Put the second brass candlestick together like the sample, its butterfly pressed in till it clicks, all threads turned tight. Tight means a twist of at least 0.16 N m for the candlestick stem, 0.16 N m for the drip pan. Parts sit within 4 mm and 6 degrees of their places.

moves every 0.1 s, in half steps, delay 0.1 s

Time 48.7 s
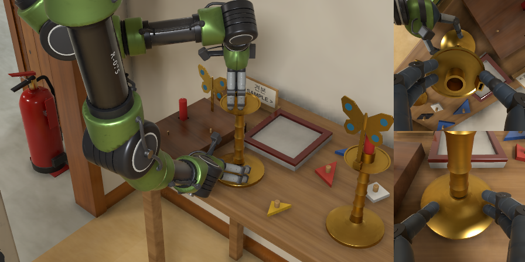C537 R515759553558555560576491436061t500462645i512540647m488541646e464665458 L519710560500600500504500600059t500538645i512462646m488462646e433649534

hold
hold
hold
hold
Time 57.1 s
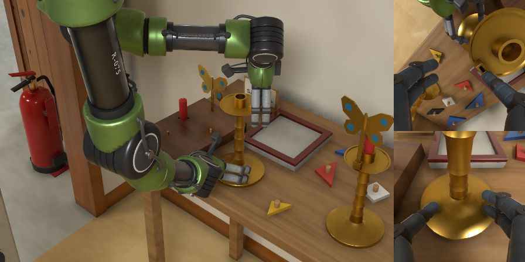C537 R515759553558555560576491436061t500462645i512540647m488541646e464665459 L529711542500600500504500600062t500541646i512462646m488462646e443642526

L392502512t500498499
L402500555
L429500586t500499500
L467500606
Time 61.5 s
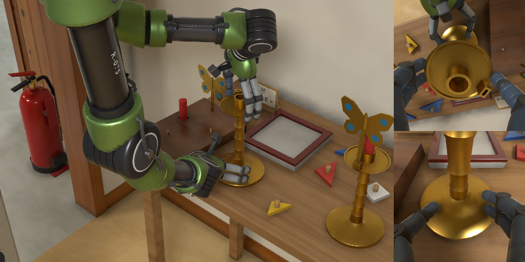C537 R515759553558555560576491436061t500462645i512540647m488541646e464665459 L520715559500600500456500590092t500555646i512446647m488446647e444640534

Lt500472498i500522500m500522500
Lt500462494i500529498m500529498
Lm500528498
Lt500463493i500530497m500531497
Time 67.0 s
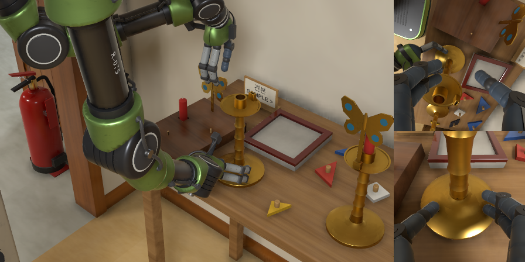C537 R515759553558555560576491435061t500462645i512540647m488541646e465665459 L506704578500600500548500588045t500530645i512469647m488469647e416658538

L425570597497496503500t500491499i500505499m500505499
L430580592497496503500t500499500i500502500m500502500
L433586585497496503500t500493499i500507499m500506499
L438588580495496503500t500503500i500499500m500500501
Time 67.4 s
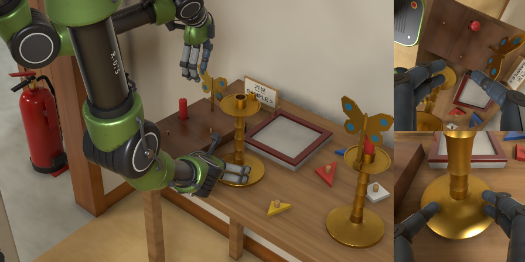C537 R515759553558555560576491435061t500462645i512540647m488541646e465665459 L495714594499600498547503588035t500525645i512473646m488473646e410660542

L451584564i500499500m500499500
L464576549t500504501
L478560530m500499500
L489544515500500500500
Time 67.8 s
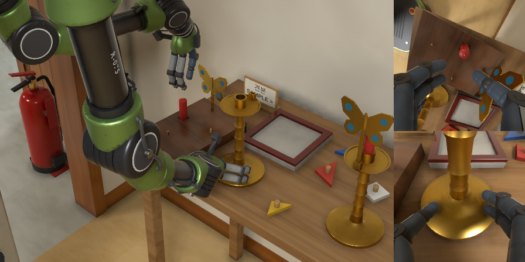C537 R515759553558555560576491435061t500462645i512540647m488542647e464665459 L486727605497600495545506589037t500528645i512473646m488473646e408660545

L495526505
hold
hold
hold
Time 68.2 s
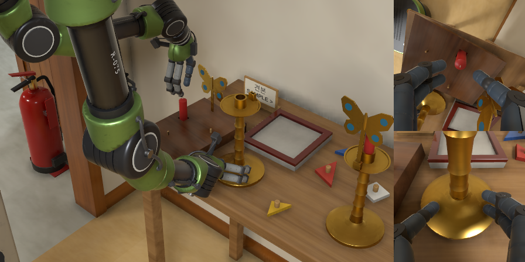C537 R515759553558555560576491435061t500462645i512540647m488542647e464665459 L485733607497600495545506589038t500528646i512473646m488473647e408659546

hold
L500506500
L502516500t500499500
L502534500t500493498i500505499m500505499
L502550500t500497500i500502500m500503500
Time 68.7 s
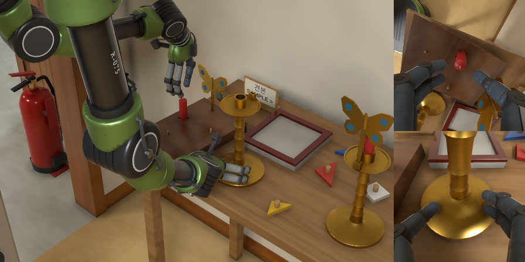C537 R515759553558555560576491435061t500462645i512540647m488542647e464665459 L484734607497600495545506589038t500528646i512473646m488473647e409659547

L502564500t500491498i500507499m500507499
L500570500t500499501i500502501m500502501
L500566500t500495499i500504499m500504499
L500556500t500489496i500509497m500509497
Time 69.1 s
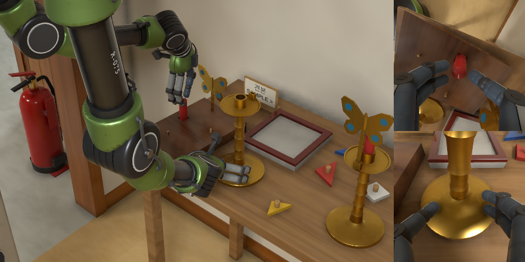C537 R515759553558555560576491435061t500462645i512540647m488542647e464665459 L485743607497600495545506589026t500521644i512478646m488478646e411658548

L500544500t500496500i500504500m500505500
L500532500
Li500497501m500498501
L500510498t500489496i500507497m500508497
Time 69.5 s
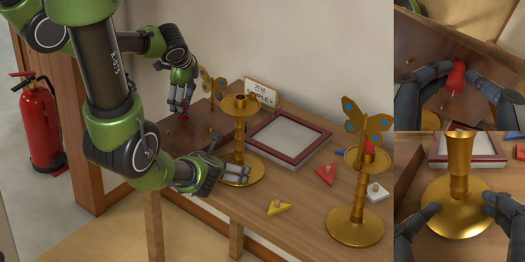C537 R515759553558555560576491435061t500462645i512540647m488542647e464665459 L485751607497600495545506589017t500517644i512483646m488483646e415656551

L500504500t500476488i500519493m500519492
Lt500472484i500523491m500523490
Li500519492
Lt500474486i500519492
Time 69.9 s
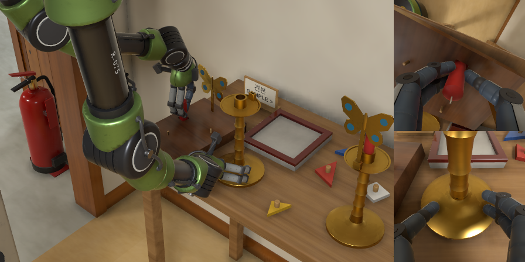C537 R515759553558555560576491435061t500462645i512540647m488542647e464665459 L485752607497600495545506589011t500513643i512487644m488485645e415656551

L500494498m500522490
L500486498
L500470498
L500450500
L500432500
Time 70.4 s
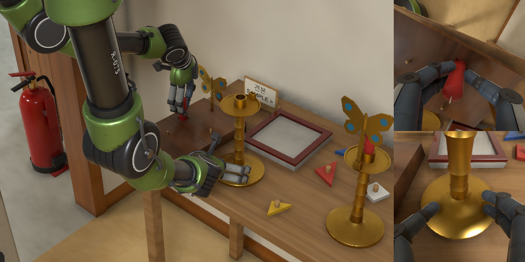C537 R515759553558555560576491435061t500462645i512540647m488542647e464665458 L485750607497600495545506589010t500513643i512486645m488485645e414656550

L502412500
L510398488
L524388468
L536386449
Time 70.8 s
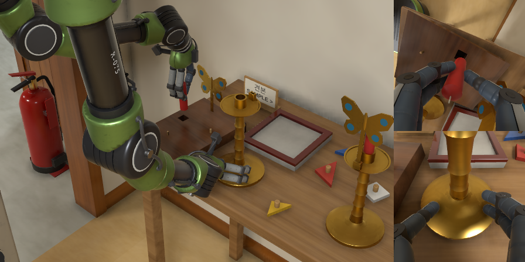C537 R515759553558555560576491435061t500462645i512540647m488542647e464665459 L486736606498600495545506589010t500513643i512486645m488485645e410659547

L549388434
L555392424
L560394419
L560396419
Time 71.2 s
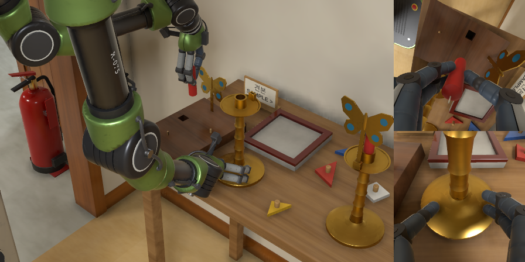C537 R515759553558555560576491435061t500462645i512540647m488542647e465665459 L493718596498600495545505589010t500513643i512486645m488485645e410659543

L561396416
L563400414
L566406411
L571424404
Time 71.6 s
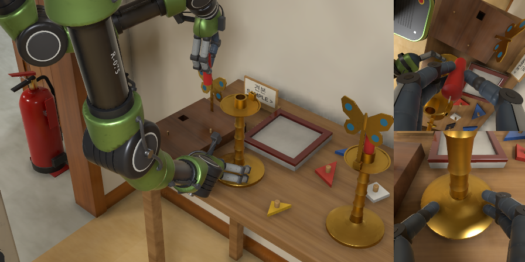C537 R515759553558555560576491435061t500462645i512540647m488542647e465665459 L503702582497600495545505589010t500513643i512486645m488485645e415658541

L576448399t500476487i500520491
L574474399
L566490409
L550504429
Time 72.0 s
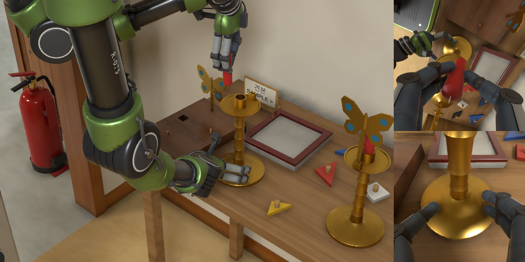C537 R515759553558555560576491435061t500462645i512540647m488541647e464665459 L514694567497600495545506589010t500513643i512486645m488485645e424654537

L533512454
L517514476
hold
L502506498
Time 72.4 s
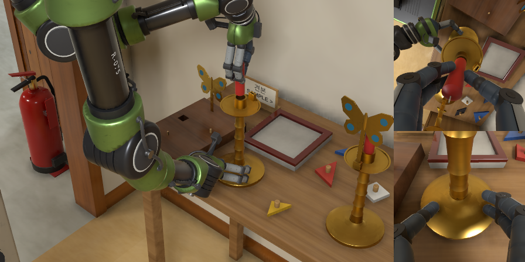C537 R515759553558555560576491435061t500462645i512540647m488541646e464665459 L520695559497600495545506589010t500513643i512486645m488485645e429652534

hold
hold
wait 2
L499502504496500501500
L501504506495500503500
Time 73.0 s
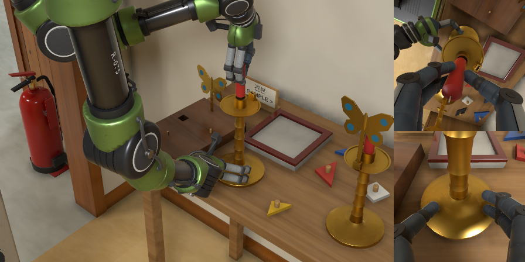C537 R515759553558555560576491435061t500462645i512540647m488541646e464665459 L520695559497600495545506589010t500513643i512486645m488485645e429652534

L502506510491500506500
L502508510491500506500
L502510508493500506500
L501512504
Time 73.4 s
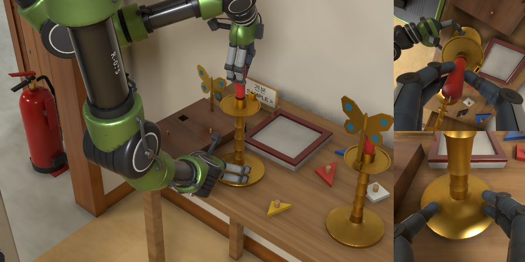C537 R515759553558555560576491435061t500462645i512540647m488541646e465665459 L520696560494599491545511589010t500513643i512486645m488485645e431650536

L500514502
L500514502
L498514502
L498514502
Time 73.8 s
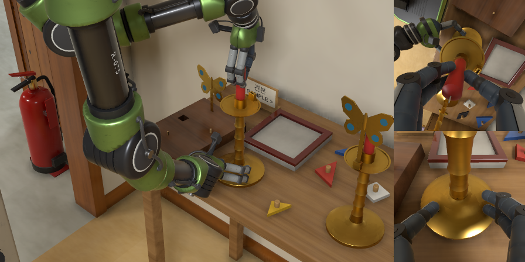C537 R515759553558555560576491435061t500462645i512540647m488541646e464665459 L521699560493599489545513589010t500513643i512486645m488485645e432650536

L498514500
L498516500
L498514500
L498514500
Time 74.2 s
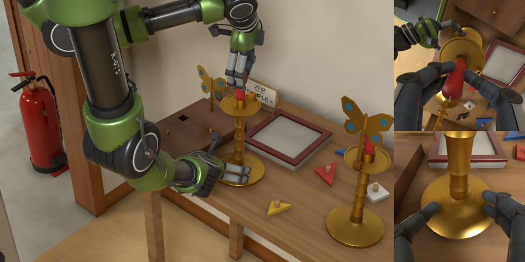C537 R515759553558555560576491435061t500462645i512540647m488541646e464665459 L521701560493599489545513589010t500513643i512486645m488485645e432650536

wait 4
Lt500488495i500511496m500512496
L500500502t500499500i500501500m500501500
L500498502t500501500i500499500m500499500
L500496502t500502500i500497500m500497500
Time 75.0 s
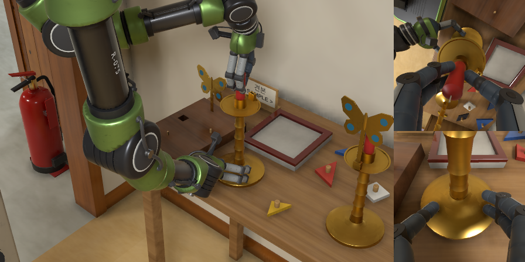C537 R515759553558555560576491435061t500462645i512540647m488541646e465665459 L521702560493599489545512589013t500515644i512485645m488484646e432650536

L498490500t500503500i500497500m500497500
L500478500t500506500i500494500m500495500
L500458500t500507501i500493501m500494500
L498436502m500496500
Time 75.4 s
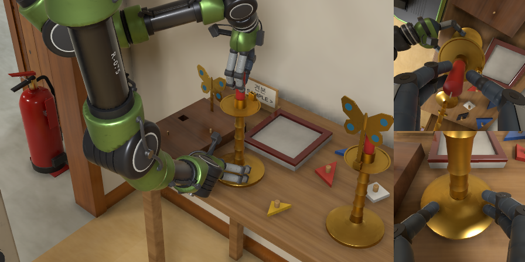C537 R515759553558555560576491435061t500462645i512540647m488541646e464665459 L521700560493599490545512589022t500519644i512481645m488480646e432650536

L495416513t500504502m500498501
L491410531
L482440566t500502501
L471480599
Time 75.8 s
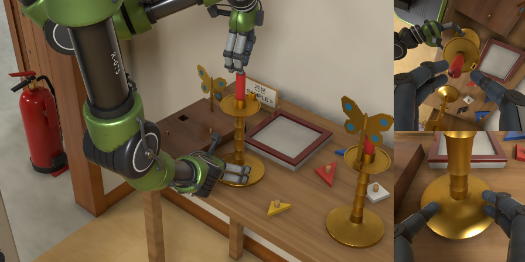C537 R515759553558555560576491435061t500462645i512540647m488541646e465665459 L520688563494599490545512589031t500524646i512477646m488476647e433649537

L464518621
L461536628t500497500i500502501m500503500
L461550628t500493498i500504499m500505499
L462560623502500498500t500498500i500502500m500502500
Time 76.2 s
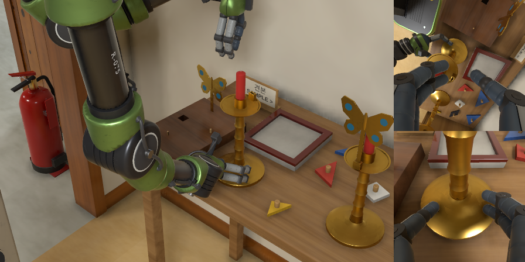C537 R515759553558555560576491435061t500462645i512540647m488541646e464665459 L515689581493599489545513589029t500524646i512477647m488478647e431649543

L463572619503502497500t500492497i500506498m500506498
L465582610505504497500t500502501i500500501m500499501
L468590604505504497500
L472592594507504494500m500497501
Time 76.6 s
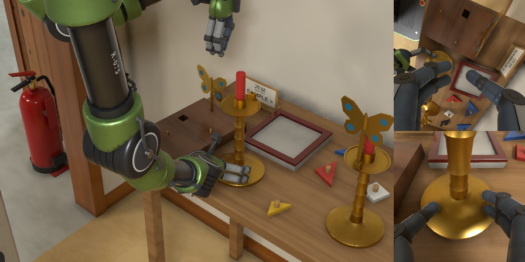C537 R515759553558555560576491435061t500462645i512540647m488541646e464665459 L509701600494599490546511588021t500519644i512481646m488481646e428650550

L475586579m500499500
L480576564505502495500
L487558542
L493542522503502497500
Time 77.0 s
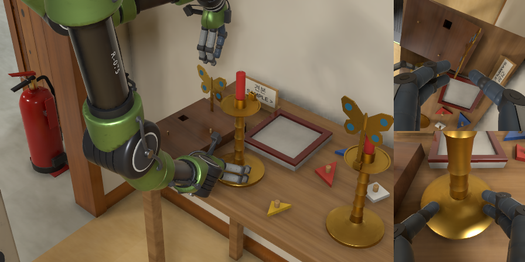C537 R515759553558555560576491435061t500462645i512540647m488541647e464665459 L505714612496600493547508588026t500522646i512479647m488479647e426649555

L496526509
hold
hold
hold
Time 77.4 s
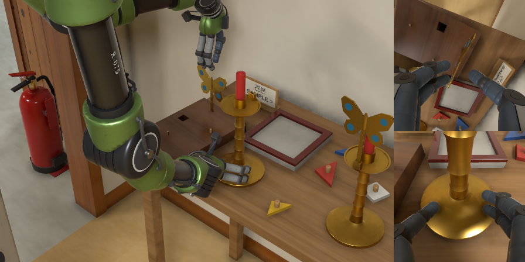C537 R515759553558555560576491435061t500462645i512540647m488541647e464665459 L505719614497600494548507587026t500522646i512479647m488479647e426648557

hold
L500504500500502500500t500499500i500501500m500501500
L500508500500506500500t500493498i500506499m500505499
L500518500498514502500t500497500i500503500m500503500
L500528500498522502500t500491497i500507498m500507498
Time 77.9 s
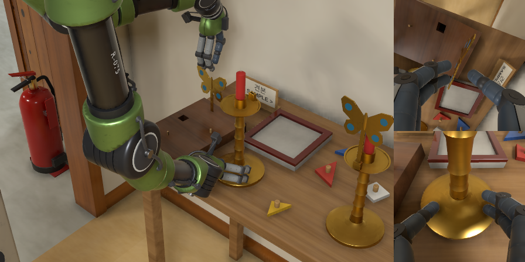C537 R515759553558555560576491435061t500462645i512540647m488541647e464665459 L505720614497600494550507587020t500519645i512482646m488481646e426648557

L500540500497530503500t500501501i500499500m500500501
L500548500496536501500
L500548500496538501500m500497501
L500544500498534500500t500499501i500502501m500502500
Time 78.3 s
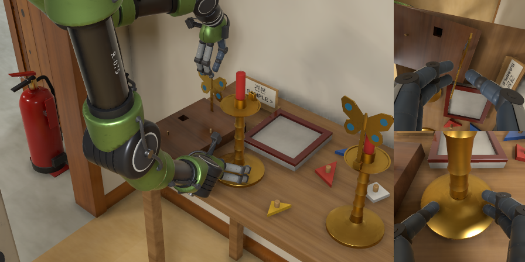C537 R515759553558555560576491435061t500462645i512540647m488541647e464665459 L505726614494600493563509577018t500518645i512483646m488483647e427647558

L500542500498524500500t500494498i500504499m500505498
L500540500500514500500t500497500i500503500m500504500
L500536500500508500500t500495500i500505500m500505500
L498532498
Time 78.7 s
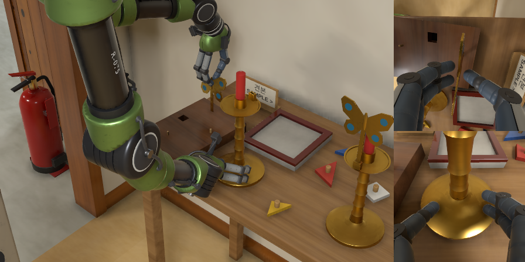C537 R515759553558555560576491435061t500462645i512540647m488541647e464665459 L505733614492599493573510568012t500515645i512485646m488486646e429645561

L500520500t500496500i500504500m500505500
L500510500t500495500i500505500m500505500
L500504500t500495500i500505500m500505500
Lt500495500i500505500m500505500
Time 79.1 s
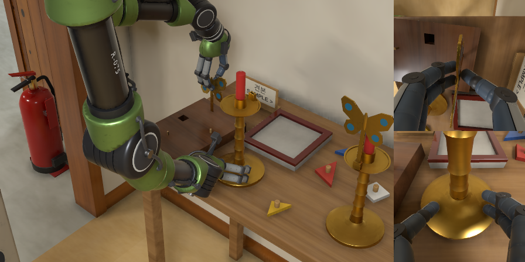C537 R515759553558555560576491435061t500462645i512540647m488541647e464665459 L505736614492599493573510567002t500510646i512490647m488491647e431643562

Lt500498499i500502499m500503499
Lt500486493i500510495m500511495
L500498498t500476485i500519490m500520489
L500488500t500470480i500524487m500524486
L500474500m500524486
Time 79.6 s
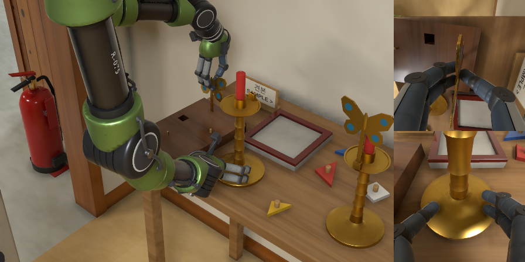C537 R515759553558555560576491435061t500462645i512540647m488541647e464665459 L505736614492599493573510567000t500508645i512492646m488492647e431643562

L500458500m500525486
L500442500500498500500
L500428500500494500500t500473482
L505412493500490500500
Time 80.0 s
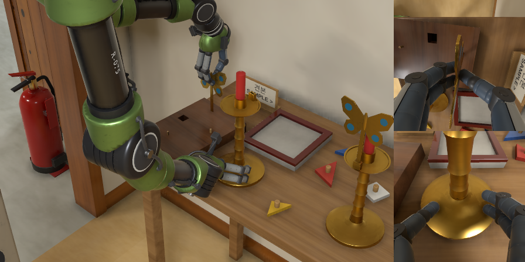C537 R515759553558555560576491435061t500462645i512540647m488541647e464665458 L504731614492599493573510567000t500507644i512492646m488492647e428646560

L510396481498490500500
L520388461498494502500
L528386440498500502500
L534390425498506502500
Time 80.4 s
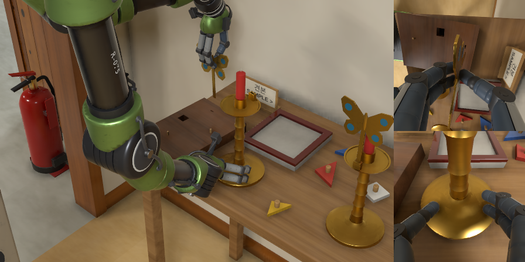C537 R515759553558555560576491435061t500462645i512540647m488542647e464665459 L506715612493599493570510571000t500507644i512492646m488492647e426649557

L540394415497510503500
L544394412497510503500
L544394412497510505500
L543396410497510505500
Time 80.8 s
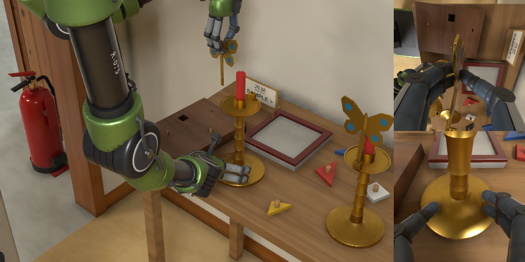C537 R515759553558555560576491435061t500462645i512540647m488542647e464665459 L512698599492599492573511568000t500507644i512492646m488492647e428649552

L544402406497510503500
L547420399497508503500
L551444392
L551470392498504502500
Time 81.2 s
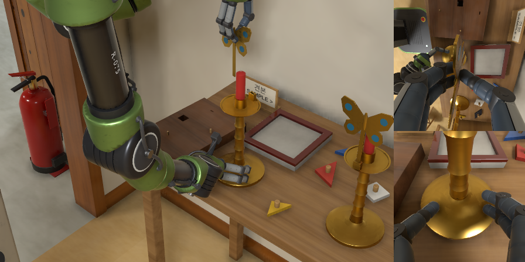C537 R515759553558555560576491435061t500462645i512540647m488541647e464665459 L519682585490599492576513564000t500507644i512492646m488492647e433647548

L547488401
L536502424
L522512452
L511514475
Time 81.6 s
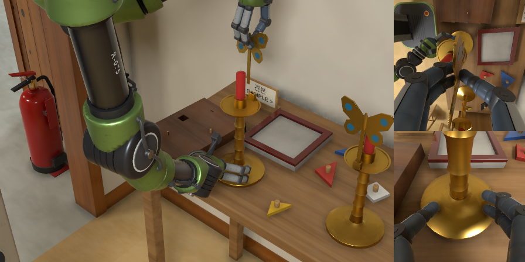C537 R515759553558555560576491435061t500462645i512540647m488541646e464665459 L526679568488599492577514562000t500507644i512492646m488492647e439644542

L504510491
hold
hold
Lt500473483i500524486m500525485
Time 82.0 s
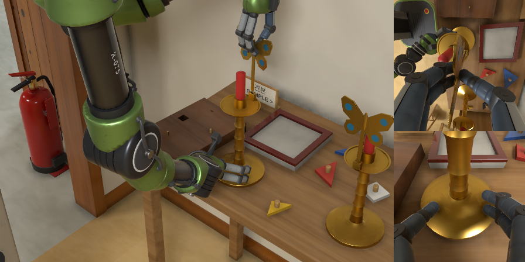C537 R515759553558555560576491435061t500462645i512540647m488541646e464665459 L528681565488599491577515562000t500507644i512492646m488492647e439644541

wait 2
L498502502498498498500
L498506502498496498500
L499508504498494500500
L500510502
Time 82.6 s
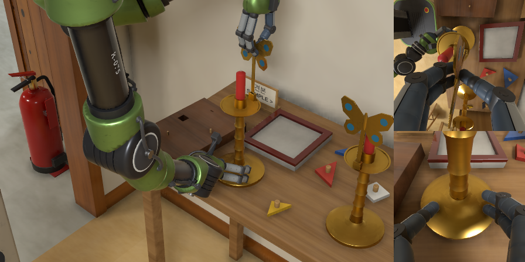C537 R515759553558555560576491435061t500462645i512540647m488541646e464665459 L528681565489599490576515563000t500507644i512493646m488493646e439644541

L500510502
L500512502
L498512500
L498512500
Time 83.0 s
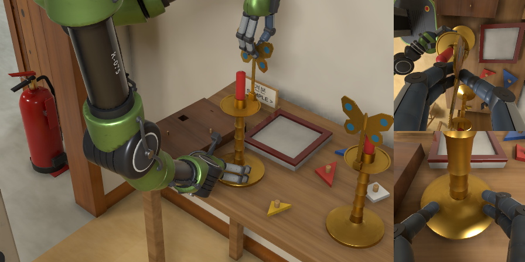C537 R515759553558555560576491435061t500462645i512540647m488541646e464665459 L528683566488599490575515564000t500507644i512493646m488492646e439644541

L498512500
L500512500
L500512500
L500510500
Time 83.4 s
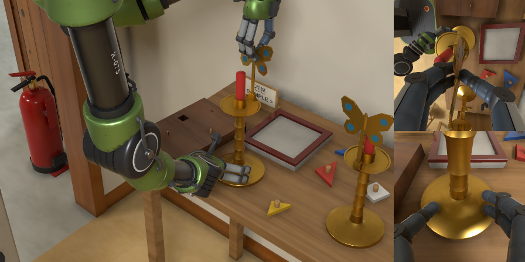C537 R515759553558555560576491435061t500462645i512540647m488541646e464665459 L528685566488599490575515564000t500507644i512493646m488493646e439644541

L498508500t500474484m500526485
L498504500
hold
hold
L498508500
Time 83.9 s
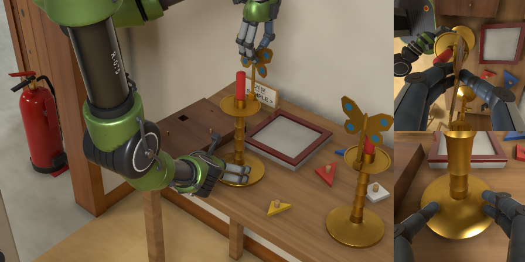C537 R515759553558555560576491435061t500462645i512540647m488541646e465665459 L528686566489599490575515564000t500507644i512493646m488493646e439644541

L498514500
L498520500
L498524500
L498526500
L498528500
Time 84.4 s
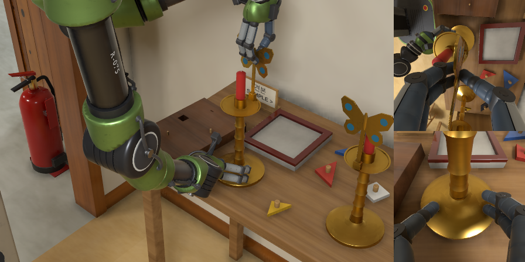C537 R515759553558555560576491435061t500462645i512540647m488541647e465665459 L528687566489599490575515564000t500507644i512493646m488493646e439644541

Lt500472482i500523488m500524487
L498524498
L498516498
L496506499
L496500499498500500500
L498496498
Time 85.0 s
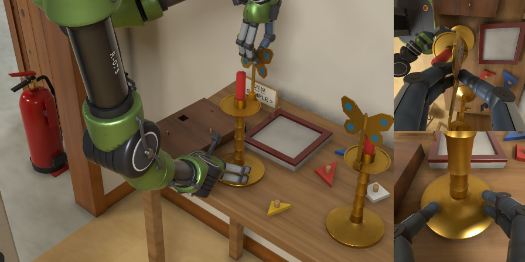C537 R515759553558555560576491435061t500462645i512540647m488541647e465665459 L528687566489599490575515564000t500506643i512492646m488492646e439644541

hold
hold
hold
R500508498t500497500 Lt500479487i500518491m500519490
R500504498t500496500i500501500m500499500 L500502498t500493496i500507497m500507497
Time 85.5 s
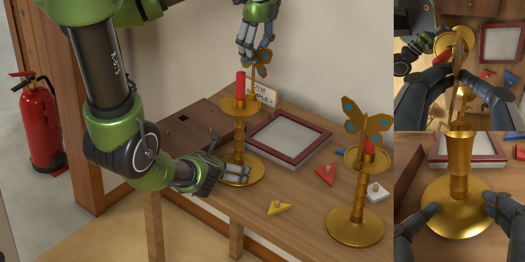C537 R515759553558555560576491435061t500462645i512540647m488541647e464665458 L528687566489599489575515564000t500506644i512492646m488492647e439644541

R500500498t500489500i500508500m500506500 Lt500501500i500499500m500499500
R498496498t500480500i500518500m500516500 L498498498t500502500i500498500m500498500
R498488498t500479500m500518500 L498490498t500503500i500497500m500497500
R497478497498500500500t500488500 L498476498t500504500i500496500m500496500
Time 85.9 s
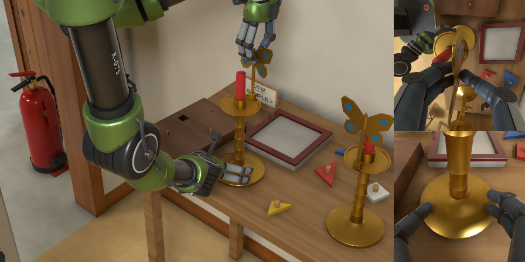C537 R516760553558556559576490435085t500448646i512551647m488550647e464665458 L528687566489599489575515564002t500509644i512490646m488489647e438645541

R489466488497500503500m500505500 L498452498t500511501i500490500m500490500
R481458480491500506500m500501500 L496426499t500506501i500495500m500496500
R470452468486502511500 L487402499t500512501i500489500m500490499
R462450457481502517500 L473388498t500517501i500484501m500484500
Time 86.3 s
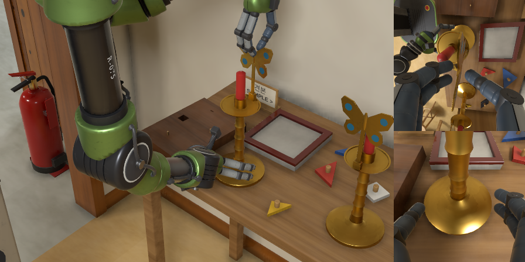C537 R514755552556559558576490436100t500441645i512557647m488558647e461665453 L528679566489599489575515564017t500517645i512483646m488483647e439644541

R456450449478504519500 L435406494t500524501i500477501m500477500
R452452443476504520500 L397438490t500520500i500480500m500480500
R452452441474504520500 L366468489
R450452442474504520500 L356482489
